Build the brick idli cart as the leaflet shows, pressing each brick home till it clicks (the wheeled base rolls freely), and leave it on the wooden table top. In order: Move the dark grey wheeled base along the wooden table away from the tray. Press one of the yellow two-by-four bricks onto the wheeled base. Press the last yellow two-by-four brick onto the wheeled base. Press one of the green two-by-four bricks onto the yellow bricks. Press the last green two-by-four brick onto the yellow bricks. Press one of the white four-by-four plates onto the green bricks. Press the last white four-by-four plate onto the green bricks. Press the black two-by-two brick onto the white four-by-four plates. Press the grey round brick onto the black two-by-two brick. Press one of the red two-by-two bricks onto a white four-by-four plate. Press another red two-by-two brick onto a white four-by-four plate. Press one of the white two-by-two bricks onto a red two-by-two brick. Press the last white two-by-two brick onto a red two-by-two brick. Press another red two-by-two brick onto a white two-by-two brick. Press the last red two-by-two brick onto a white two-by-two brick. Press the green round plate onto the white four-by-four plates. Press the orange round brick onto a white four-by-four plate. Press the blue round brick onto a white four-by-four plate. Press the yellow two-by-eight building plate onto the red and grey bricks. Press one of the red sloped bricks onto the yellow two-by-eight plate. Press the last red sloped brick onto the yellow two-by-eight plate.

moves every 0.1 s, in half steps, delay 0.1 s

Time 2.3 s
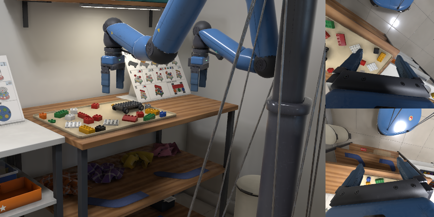C514 R535579641500600500461500408094e588543585 L452579615500600500461500408094e497530550

hold
R496510502500502500500
R492526504500506500500
R483532510500512500500
R471530519500520500500
R463526523500526500500
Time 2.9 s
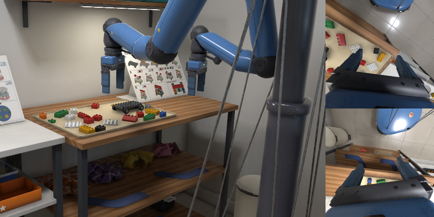C514 R533584642500600500455500411094e588544587 L452579615500600500461500408094e497530550

R458524527500528500500
R462518525500526500500
R468514522502524501500
R477510516502518501500
R486506510500510500500
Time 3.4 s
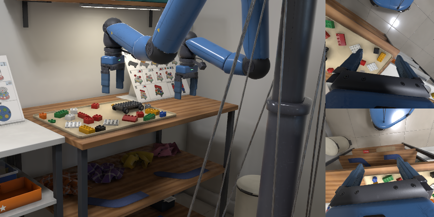C514 R523590649500600500435500424094e581546595 L451579615500600500461500408094e497530550

R493502503499504502500
hold
R500500500500500500500
hold
hold
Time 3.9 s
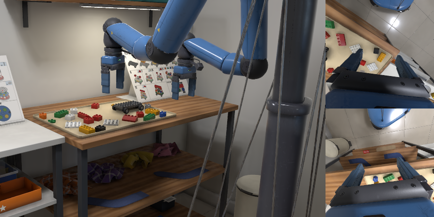C514 R521590650500600500432500427094e579547596 L452579615500600500461500408094e497530550

B501499497
B505495489
B510489478
B515484466
L499502509 B520479456
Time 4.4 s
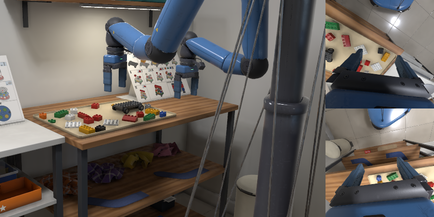C514 R525590655500600500429500430094e579547599 L454578623500600501457501410094e496530555

B524475447
B527471440
B528468433
B530465428
B531463425
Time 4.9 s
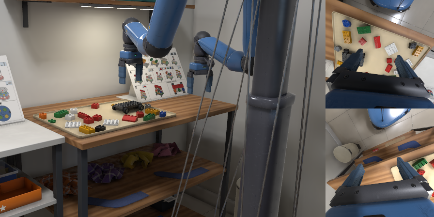C514 R543590682500600500415500447094e584547614 L467579668500600500438500422094e493530588

B532463423
B532463423
B532463424
B531465427
B529468432
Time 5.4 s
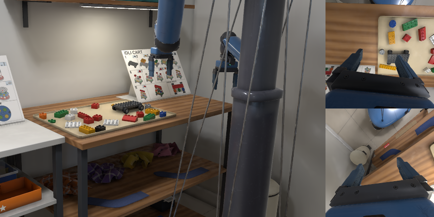C514 R577591710500600500403500474094e596547632 L500579718500600500418500443094e502530634

B526471439
B523475447
B519479455
B515484464
B511489475
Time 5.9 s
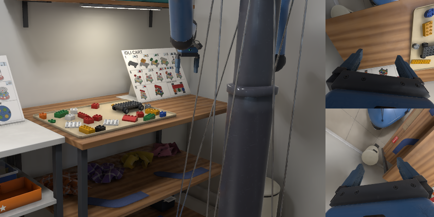C514 R606591722500600500400500495094e608547643 L532579746500600500408500462094e517530666

B507494486
hold
hold
hold
hold
